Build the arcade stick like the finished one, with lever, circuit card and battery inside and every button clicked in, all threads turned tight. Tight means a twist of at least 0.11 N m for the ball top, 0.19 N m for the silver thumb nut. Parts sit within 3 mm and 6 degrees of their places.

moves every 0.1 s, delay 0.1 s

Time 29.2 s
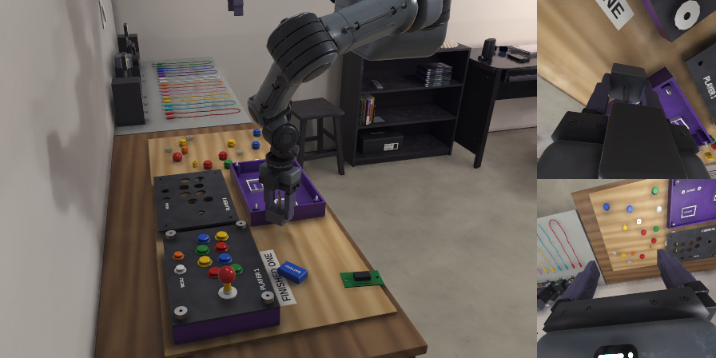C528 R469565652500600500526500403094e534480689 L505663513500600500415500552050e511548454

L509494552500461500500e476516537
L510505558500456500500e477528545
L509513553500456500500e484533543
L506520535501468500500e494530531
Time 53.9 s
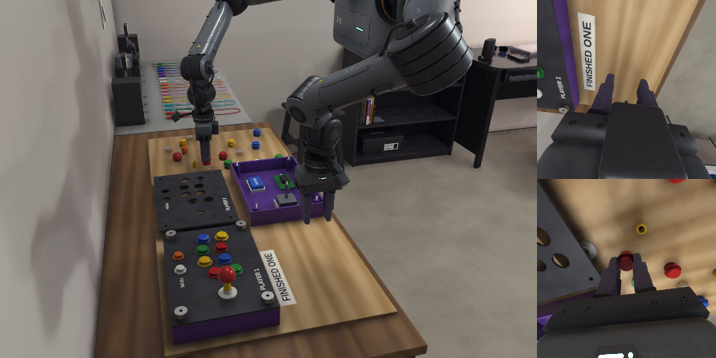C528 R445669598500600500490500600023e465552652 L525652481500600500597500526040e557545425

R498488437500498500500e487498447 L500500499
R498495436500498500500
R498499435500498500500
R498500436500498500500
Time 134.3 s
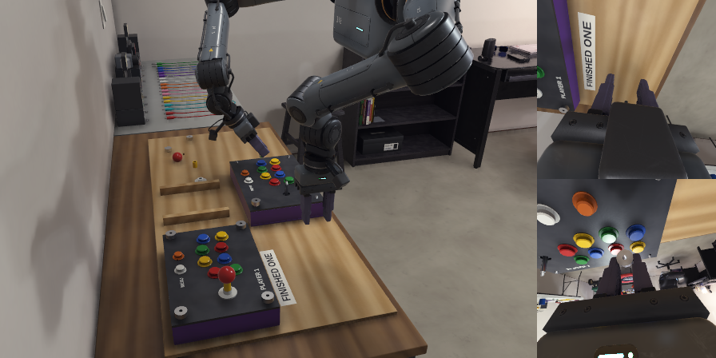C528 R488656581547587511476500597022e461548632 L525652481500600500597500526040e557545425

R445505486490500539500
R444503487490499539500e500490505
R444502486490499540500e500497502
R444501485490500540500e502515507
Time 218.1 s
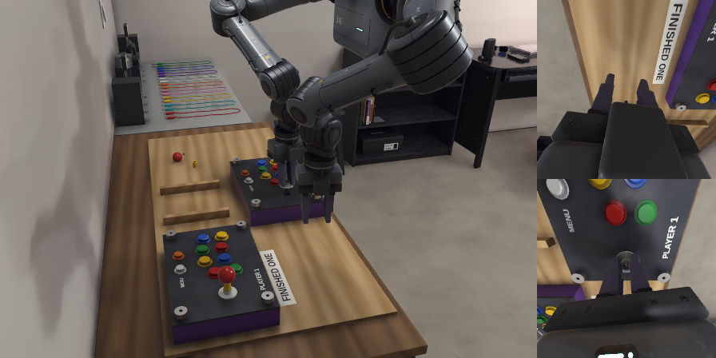C528 R509662541500600500591500542017e470558592 L525652480500600500400500490040e557545425

R500516500
R500514500500500500510
R500508500500500501508
hold
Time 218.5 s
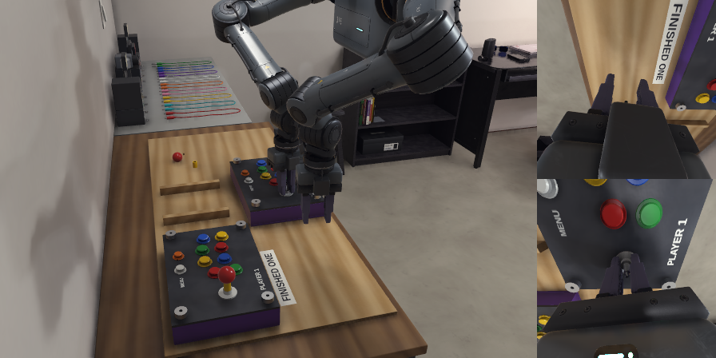C528 R509668541500600500591500542019e471562592 L525652480500600500400500490040e557545425

hold
R500498500
R500484500
R498470502e492479504
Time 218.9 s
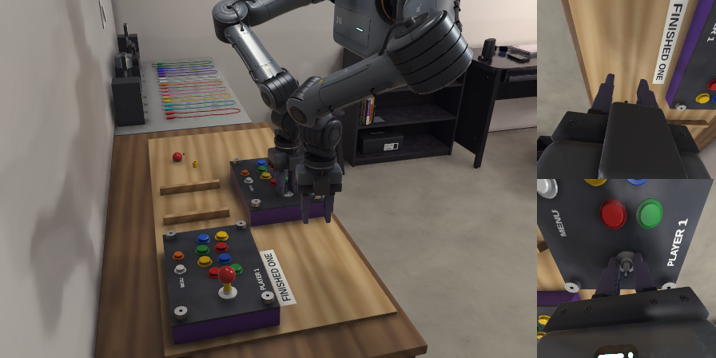C528 R509665541500600500591500542025e471560592 L525652480500600500400500490040e557545425

R488469510500498500500e488475513
R477477521500495500500e485478526
R465490533500493499500e483481540
R456501541500492499500
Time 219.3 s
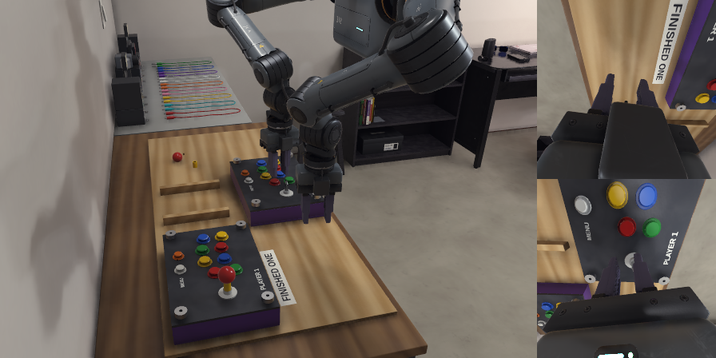C528 R500655550500600500588500548025e464550603 L525652480500600500400500490040e557545425

R452506544500491500500
R453507544500490500504
R452507544500490500500e496488547
R451507545500490500500e499489548
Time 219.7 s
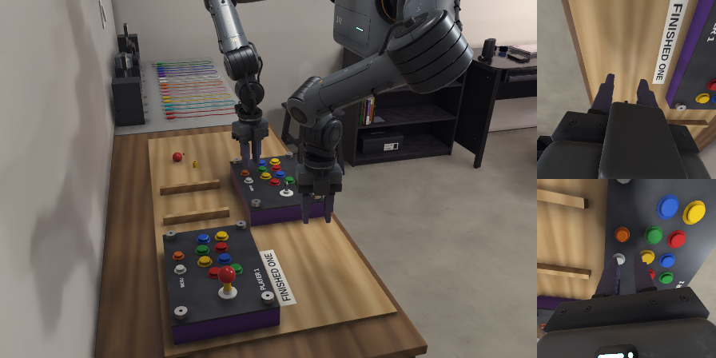C528 R475659572500600500579500562025e460545626 L525652480500600500400500490040e557545425

R452507544500490500500e503499550
R453508544500491500500e508511551
R453512544500491500500e509509542
R453515543500490501500e509507532
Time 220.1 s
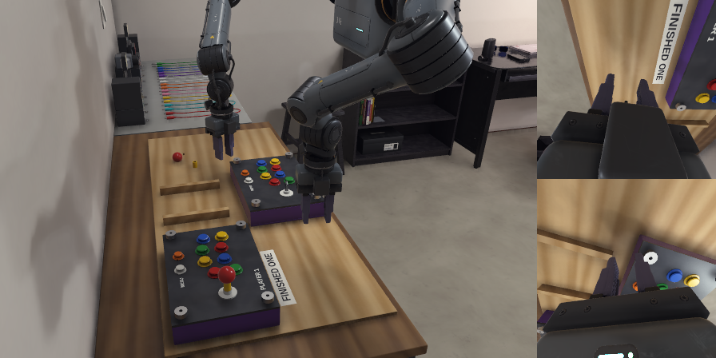C528 R457662589501600500570500571029e463546647 L525652481500600500400500490040e557545425

R453516543500490501500e508510524
R455516542500491500500
R463513534500492500500
R473510524500494501500e504510507
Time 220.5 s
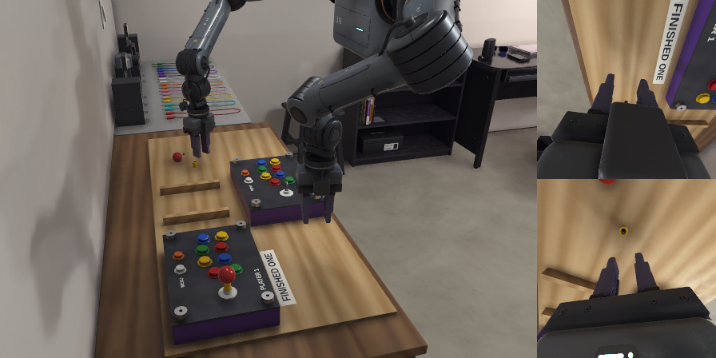C528 R438669607501600500560500580029e465550655 L525652481500600500400500490040e557545425

R487506512e504510506
R497502504
hold
hold
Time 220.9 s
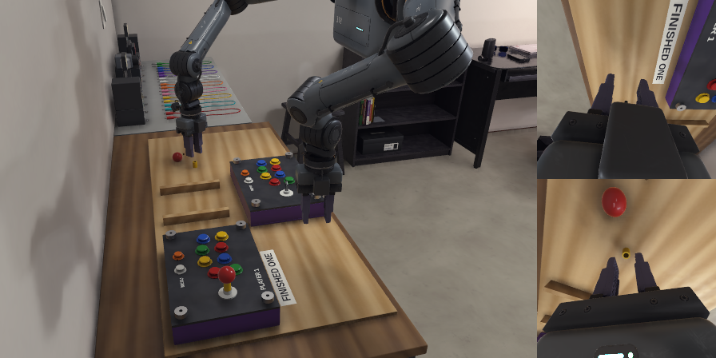C528 R434670610500600500558500581029e466552656 L525652480500600500400500490040e557545425

hold
hold
R500511500500499500500
R500522500
R501525500
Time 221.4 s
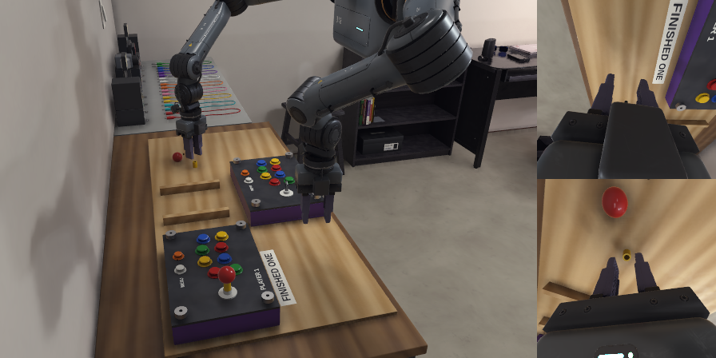C528 R434675610500600500557500582029e466555654 L525652480500600500400500490040e557545425

R500520499500500500480
R500511500
hold
hold
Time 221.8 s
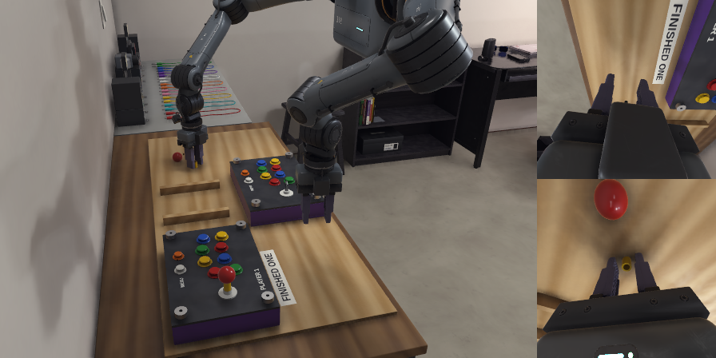C528 R434681610500600500557500582028e467559652 L525652480500600500400500490040e557545425

hold
hold
R501498499
R507487494
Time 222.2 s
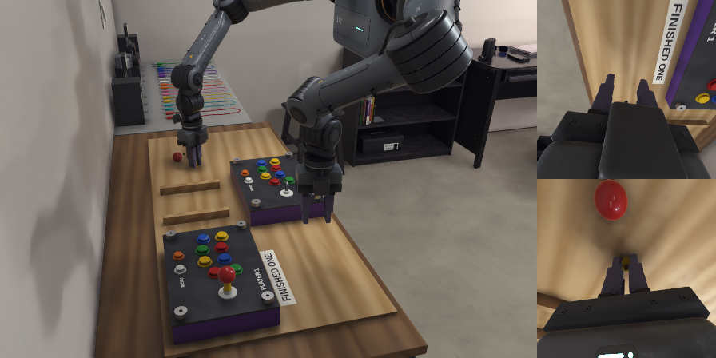C528 R435680610500600500557500582014e467558652 L525652480500600500400500490040e557545425

R515476486
R526473475
R536475466e496488496
R541476461e494489489
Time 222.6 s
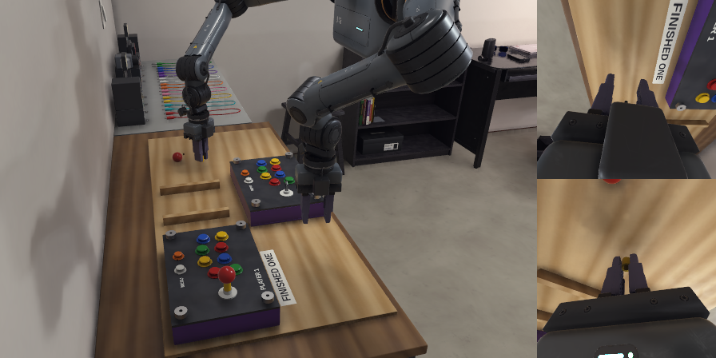C528 R446669599500600500557501582014e466553654 L525652481500600500400500490040e557545425

R542477461
R542479461
R543483461
R544486460
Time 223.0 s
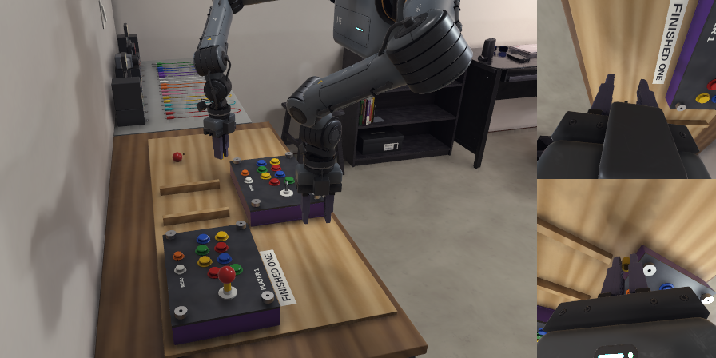C528 R464660582500600500557500582014e463552645 L525652481500600500400500490040e557545425

R545488459
R544489459e496503455
R544489459
R544488459
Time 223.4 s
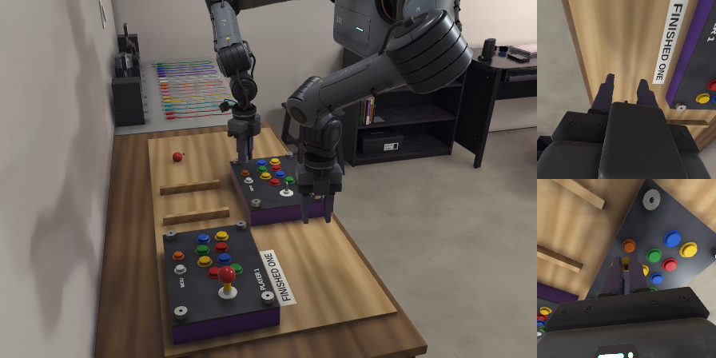C528 R484655564500600500557500582014e461554626 L525652480500600500400500490040e556545425

R545488459e505498444
R543489459e508489439
R540491461e512483440
R533499471e513491454
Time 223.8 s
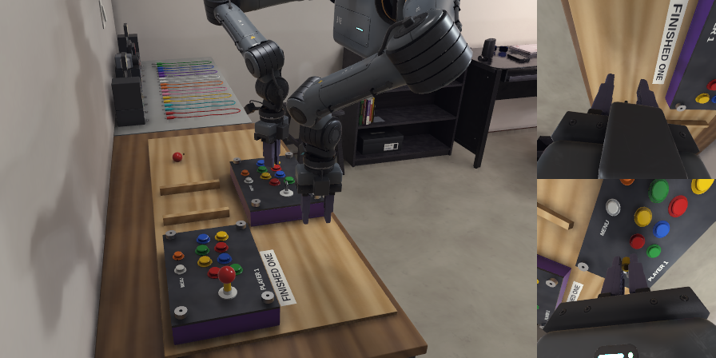C528 R503650546500600500557500582014e465550600 L525652480500600500400500490040e556545425

R522505481
R510505491
hold
hold
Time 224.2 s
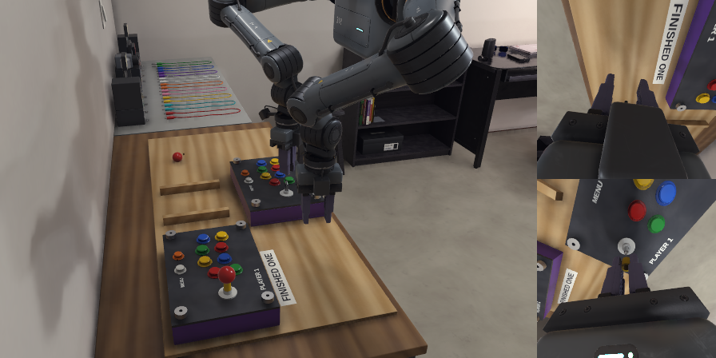C528 R509651541500600500557500582013e468551592 L525652480500600500400500490040e557545425

hold
hold
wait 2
R500510500
R500519500
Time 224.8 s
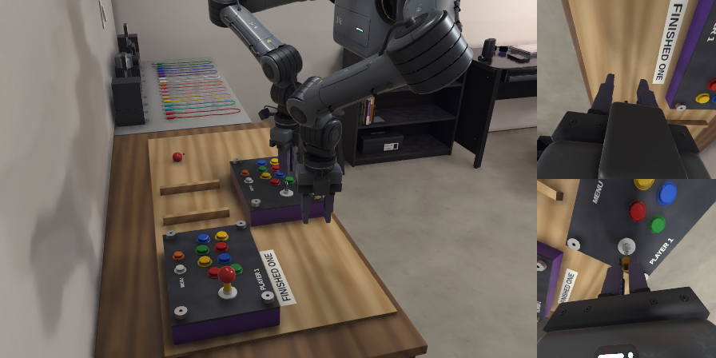C528 R509653541500600500557500582013e468552593 L525652480500600500400500490040e557545425

R500517500
R500512501
R500509500
R500508500
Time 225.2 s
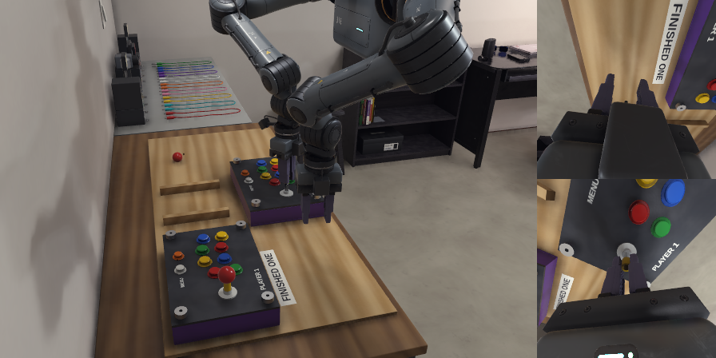C528 R509659541500600500557500582013e469556592 L525652481500600500400500490040e557545425

hold
R500501500
hold
R500500500
R500501500
R500504500
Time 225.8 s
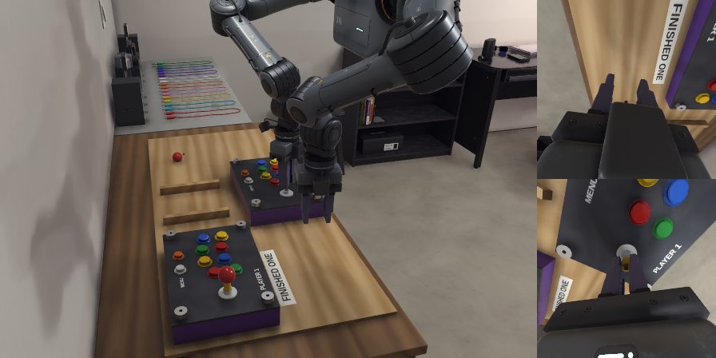C528 R509661541500600500557500582013e470557592 L525652480500600500400500490040e557545425

R500508500
R500509500
R500508500500500500510
R500505500500500500509
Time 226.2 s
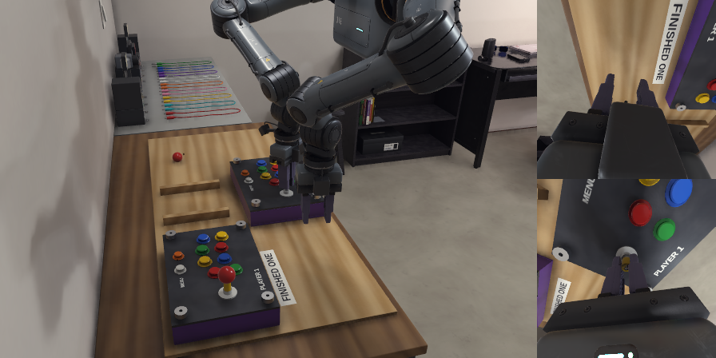C528 R509664541500600500557500582013e470559592 L525652480500600500400500490040e557545425

hold
hold
hold
hold
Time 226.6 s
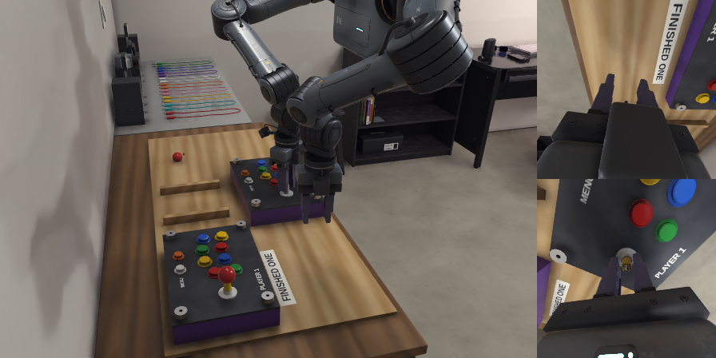C528 R509665541500600500557500582022e470559592 L525652480500600500400500490040e557545425

R500498500
R500484500
R496471503500499500500
R480477517500492500500e487475519
R465490531500484500500
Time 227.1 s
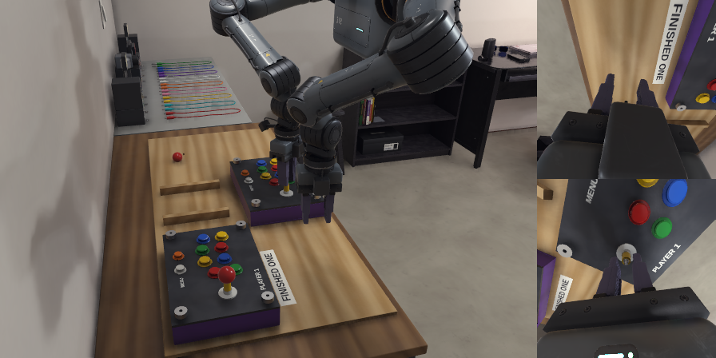C528 R506656544500600500553500585022e467552596 L525652480500600500400500490040e557545425

R456500540500480500500
R453505542500479500524
R451507543500479500500
R450507544500479500500e494484545
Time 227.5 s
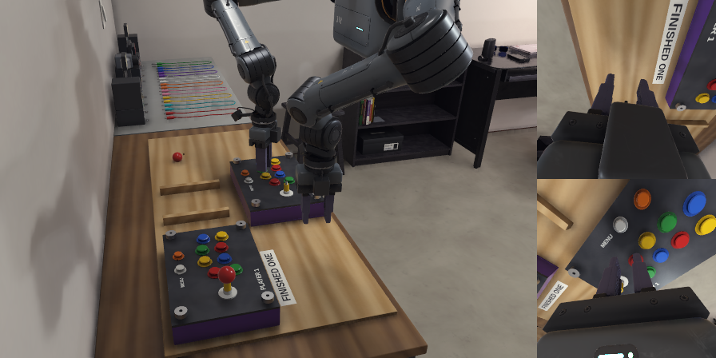C528 R488657560500600500528500596022e461545618 L525652480500600500400500490040e557545425

R451507543500479500500e498493547
R451507542500478500500e502505551
R451508544500478500500e505508550
R452508544500478500500e507507543
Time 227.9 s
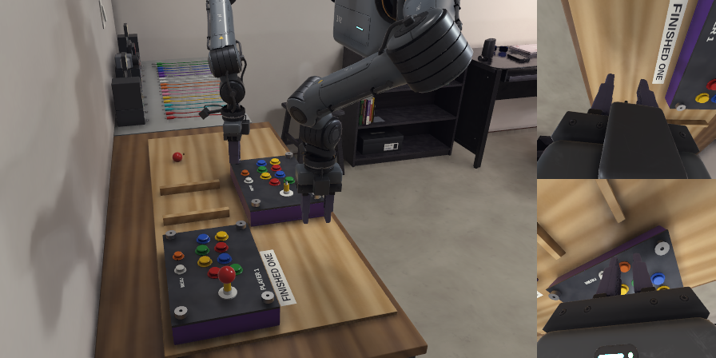C528 R466660579500600500496500600022e461545639 L525652480500600500400500490040e557545425

R451507543500478501500e509507539
R451507543500478501500e508505529
R452508543500478500500e507503522
R451507542500478500500e506504516
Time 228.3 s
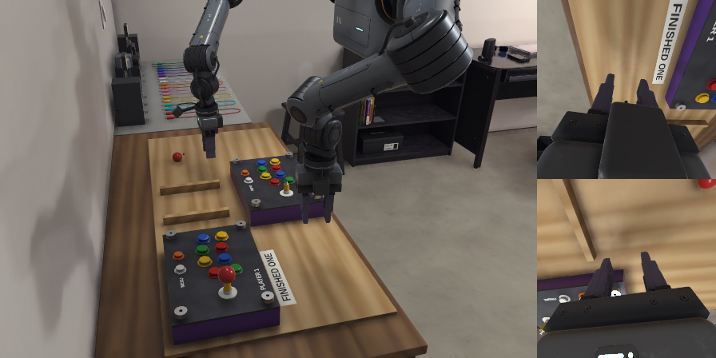C528 R441664601500600500460500591046e464547653 L525652481500600500400500490040e557545425

R451506543500478500500
R453506541500479500500
R461505534500483501500e500506499
R473504524500487501500e501509500
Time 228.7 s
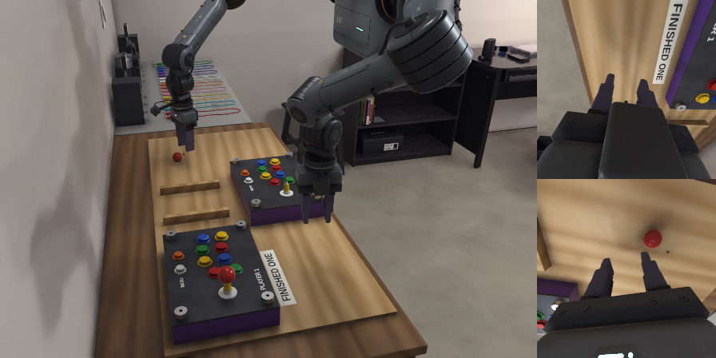C528 R423666617501600500436501577046e465549654 L525652481500600500400500490040e557545425

R487503513500493501500
hold
R500500500
R500500500501500500500
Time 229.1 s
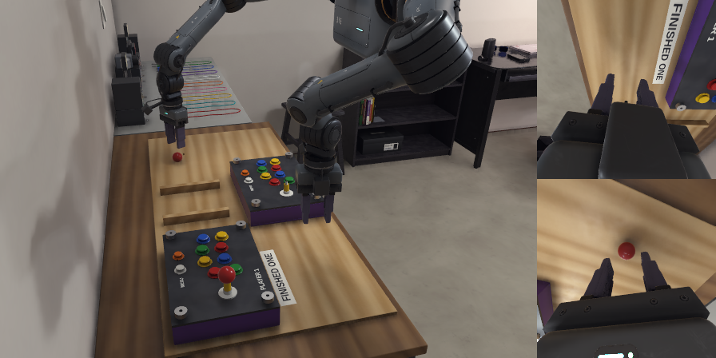C528 R418667621500600499430500571046e465550655 L525652480500600500400500490040e557545425

hold
hold
R500511500
R500521499
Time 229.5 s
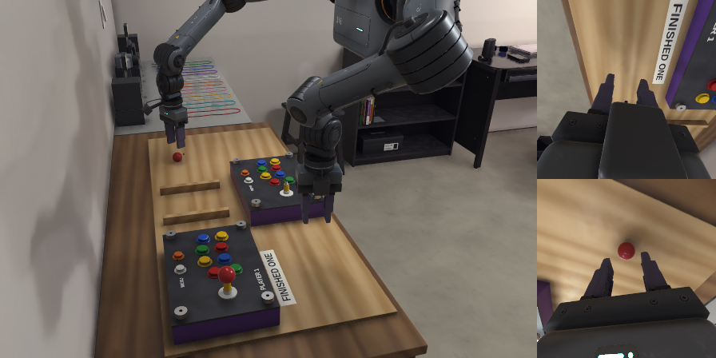C528 R418668622500600500430500571046e465551653 L525652481500600500400500490040e557545425

R501523499
R500519500
R499518500
R500516500500500500481
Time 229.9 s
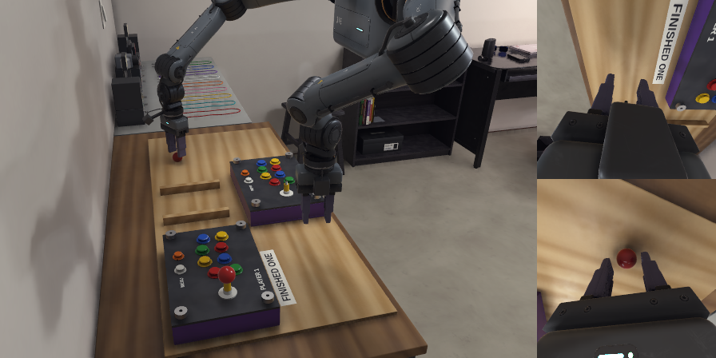C528 R418677621500600500430500571046e465558649 L525652481500600500400500490040e557545425

R501510499
hold
R499500500
hold
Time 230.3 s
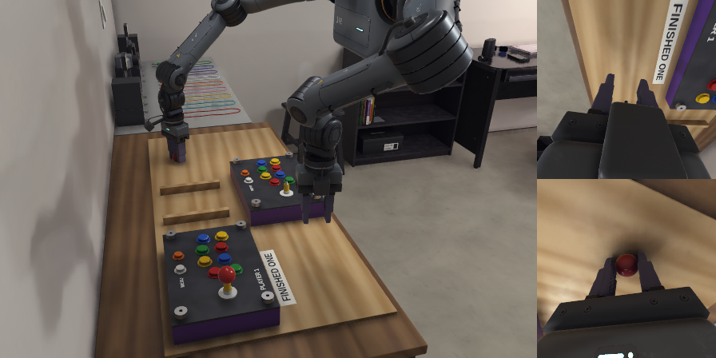C528 R418681621500600500430500571033e465560648 L525652481500600500400500490040e557545425

hold
R502498499500499500500
R508487493500493500500
R517477485500485500500
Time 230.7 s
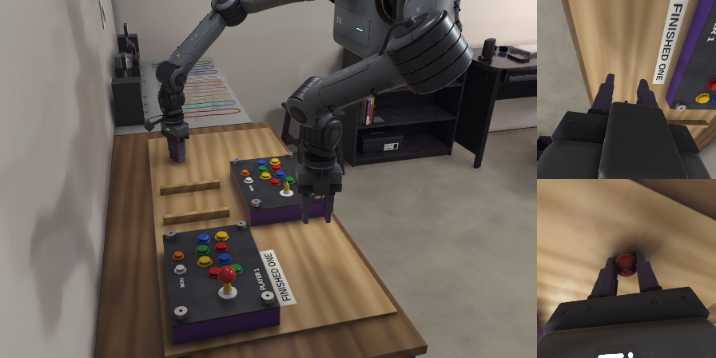C528 R419680621500600500428500570033e465557649 L525652480500600500400500490040e557545425

R530477473500477500500
R542481464500470499500e500485508
R547484460500466499500e501495505
R546483459500465500500e499495499
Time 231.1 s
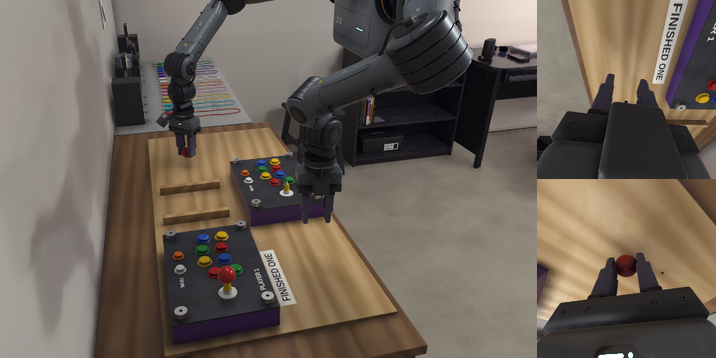C528 R433670608500600500407500537033e465551653 L525652480500600500400500490040e557545425

R546484459500465500500
R546484459500465499500
R547484459500465499500
R547484459500465499500
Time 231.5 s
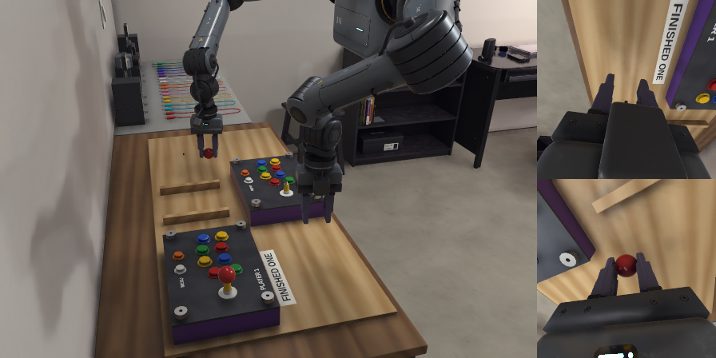C528 R457662587500600500403500477033e462547645 L525652480500600500400500490040e557545425

R547485459500465499500
R546485459500465500500
R546485459500465500500
R546485459500465500500
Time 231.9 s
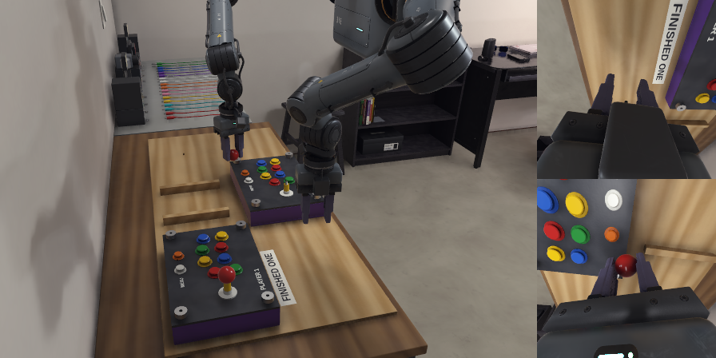C528 R477655569500600500429500429033e460544627 L525652481500600500400500490040e557545425

R547485459500465499500e504492445
R547485459500466499500e508491443
R546486459500466500500e512491443
R544488461500468500500
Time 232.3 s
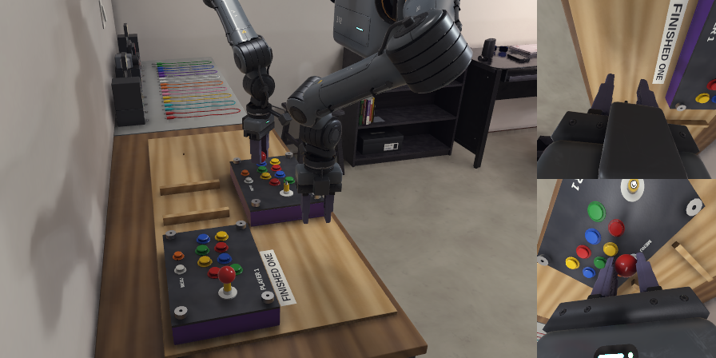C528 R495649553500600500469500405033e463540602 L525653480500600500400500490040e557545425

R534495469500475500500
R523504479500482500500
R512505490500490499500
hold
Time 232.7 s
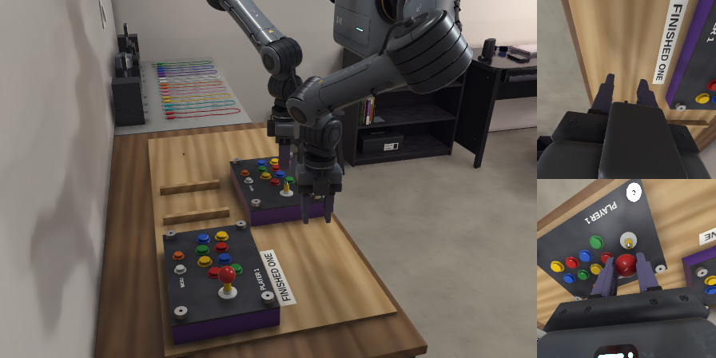C528 R509648541500600500504500400033e469540589 L525652480500600500400500490040e557545425

hold
hold
hold
hold
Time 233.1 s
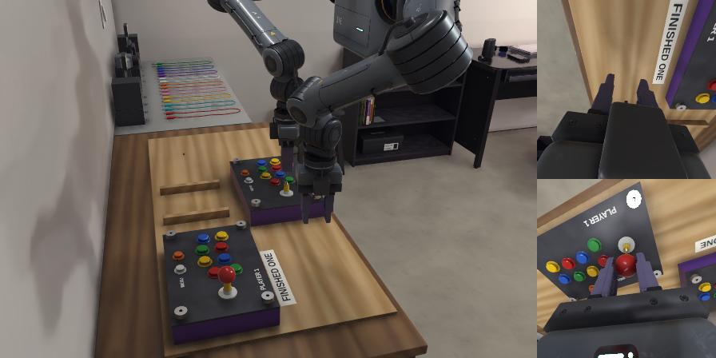C528 R509648541500600500505500400033e469540589 L525652480500600500400500490040e557545425

hold
R500509500
R500517500
R501519500
R500517500
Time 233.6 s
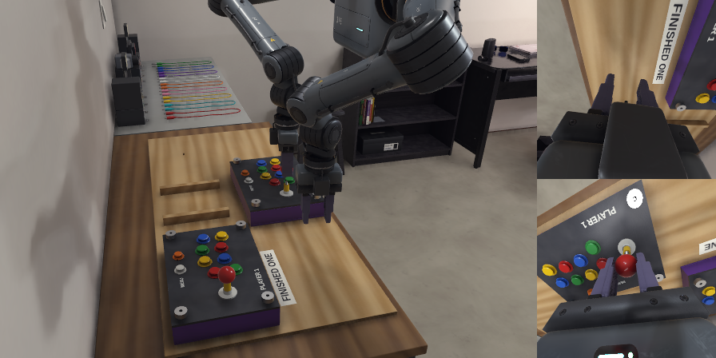C528 R509654541501600500505500400033e469544588 L525652480500600500400500490040e557545425

R499513500
R500508500
R500504500
hold
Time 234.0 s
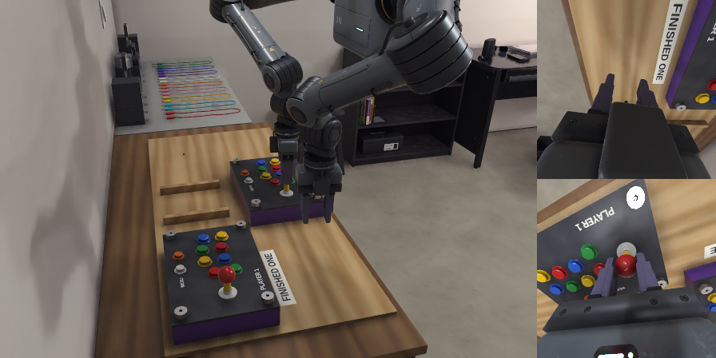C528 R509659541501600500505500400033e470547587 L525652480500600500400500490040e557545425

hold
R500500500500500501500
hold
hold
hold
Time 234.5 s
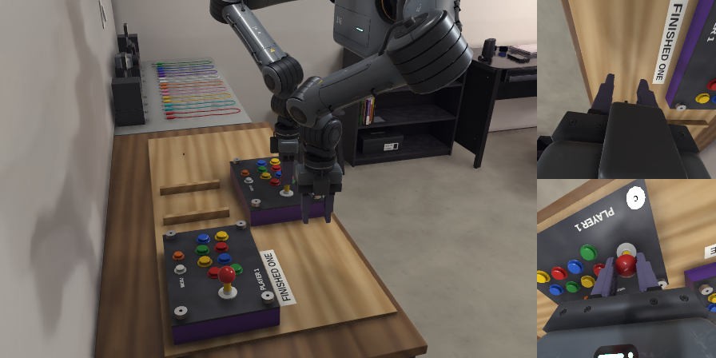C528 R509659541500600500505500400033e470547587 L525652480500600500400500490040e557545425

R499501500500504500500
R499501500500523500500
R500501500500543500500
R500501500500552500500
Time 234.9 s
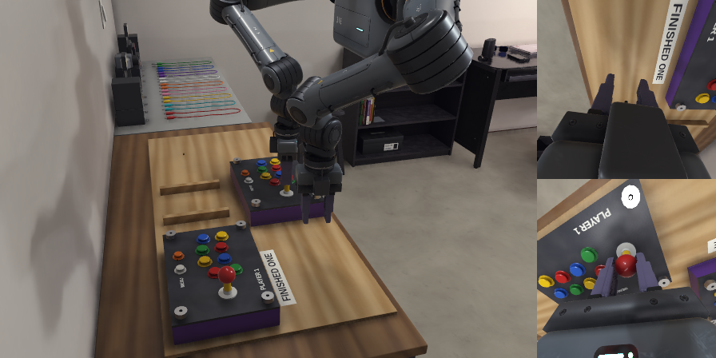C528 R509659541500600500480500402033e469551589 L525652480500600500400500490040e557545425

R500501500500554500500
R500501500500555500500
R500501500500555501500
R500501500500555500500
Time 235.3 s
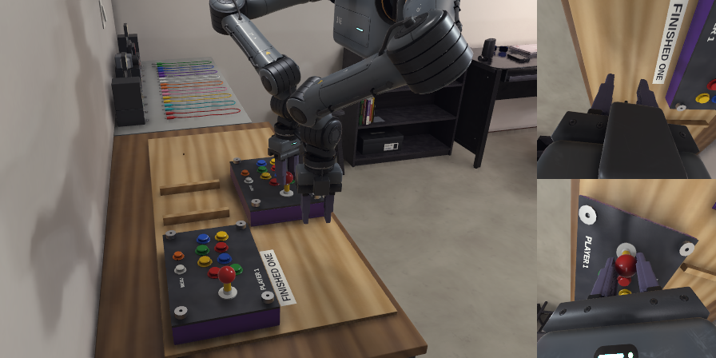C528 R509659541500600500414500448033e469559594 L525652480500600500400500490040e557545425

R500501500500554500500e501507503
R500501500500554500500e501502500
R499501500500554500500e500498499
R499501500500554500500e500502501
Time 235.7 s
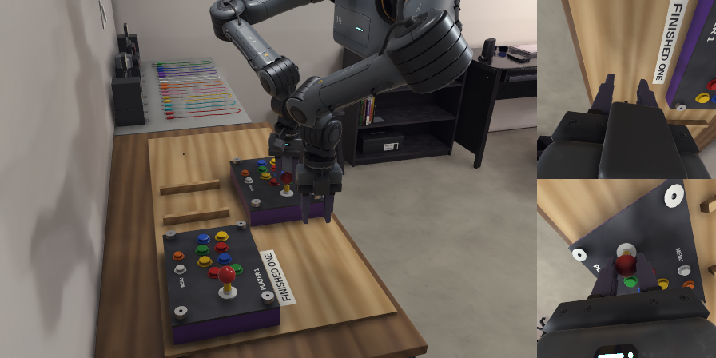C528 R509659541500600500404500528033e469560595 L525652480500600500400500490040e557545425

R499502500500555501500e500500499
R500502500500555501500e501502499
R499502500500554500500e500498499
R499502500500554500500
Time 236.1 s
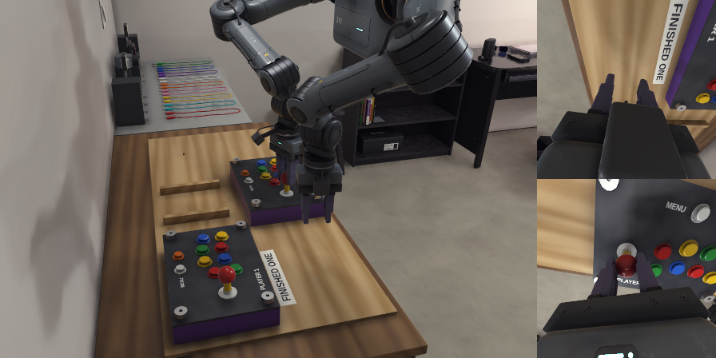C528 R509659541500600500457500590033e469560595 L525652480500600500400500490040e557545425

R499502500500554501500e500500499
R500502501500555501500e500500499
R499502501500555500500e500498499
R499502501500554500500e500501501
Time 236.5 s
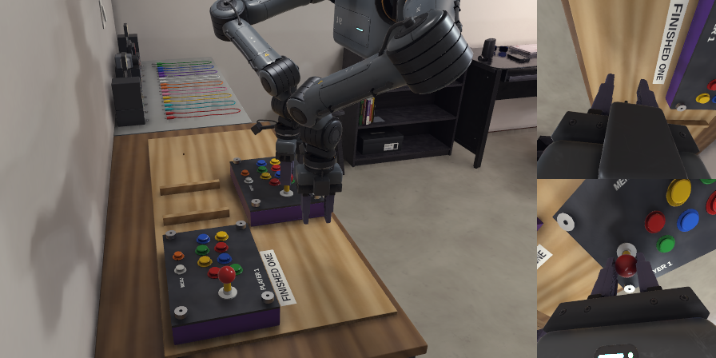C528 R509659541500600500538500593033e469560595 L525652480500600500400500490040e557545425

R499502501500554500500e500500500
R499502501500555500500e500503502
R499502501500555500500e500500500
R500502501500554500500e501502500
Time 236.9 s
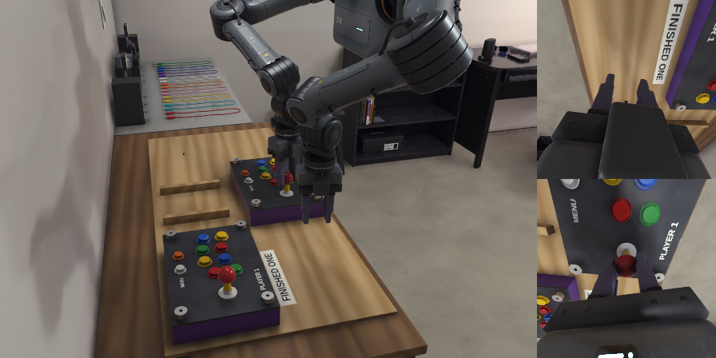C528 R509659541500600500594500534033e469561595 L525652480500600500400500490040e557545425

R500502501500554500500e500499499
R500502501500554500500e500503502
R500502501500551500511
R500502501500532500500
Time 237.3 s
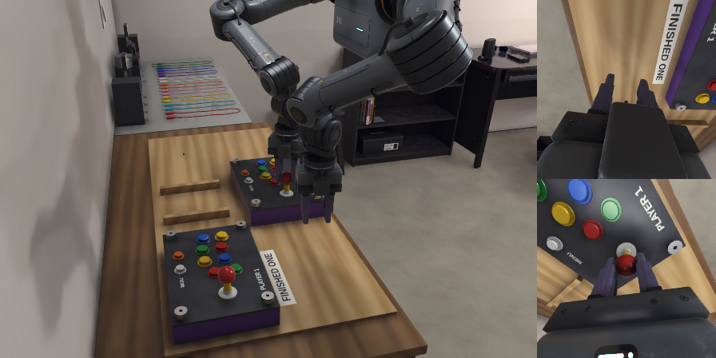C528 R509659541500600500589500455033e470563596 L525652480500600500400500490040e557545425

hold
R500502501500501500500
R500500500500496500500
R500499499500477500500e499491495
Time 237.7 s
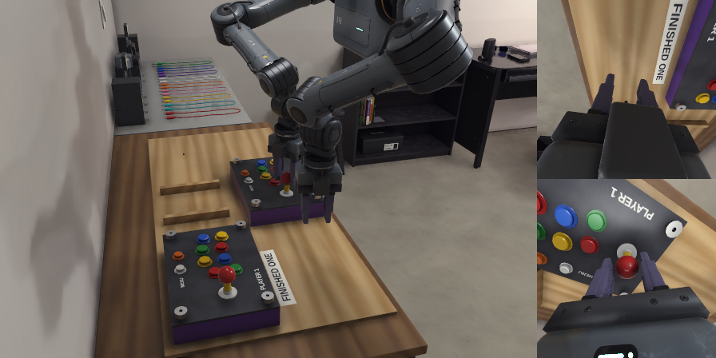C528 R509659541500600500580500439044e470564597 L525652480500600500400500490040e557545425

R500499499500456500500
R501500500500447500500e499482490
R500500501500446500500
R500499500500446500500
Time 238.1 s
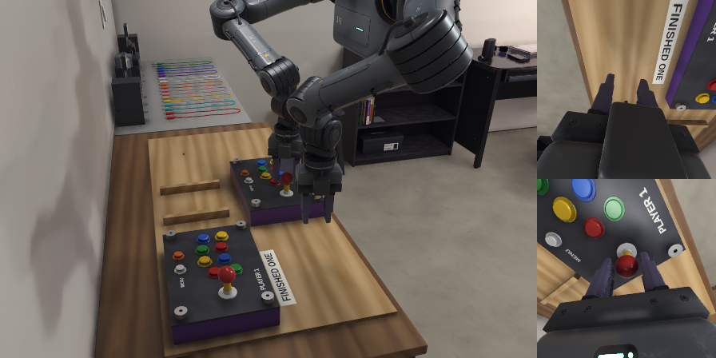C528 R509659541500600500600500500044e469557593 L525652480500600500400500490040e557545425

R500500500500446500500e500481490
R500500500500446500500
R500499500500446500500
R500500500501446500500e502488492
